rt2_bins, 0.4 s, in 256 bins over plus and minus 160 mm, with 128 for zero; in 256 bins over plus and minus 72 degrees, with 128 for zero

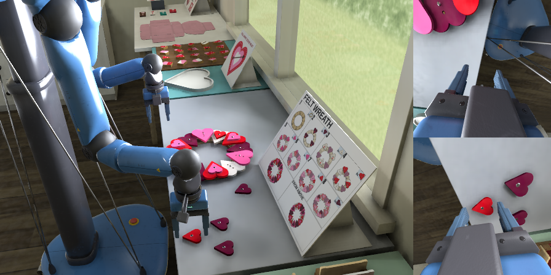R 367 -438 28, 0 0 -100, 100 1 0, 68. L 260 140 68, 0 0 -100, -99 -11 0, 61. Base. Camera 392 -1194 795, 3 85 -53, 100 -7 -4

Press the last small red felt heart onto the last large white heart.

0 128 128 119 128 128 128 137 128 128 128 128 128 128 91 128 128 128
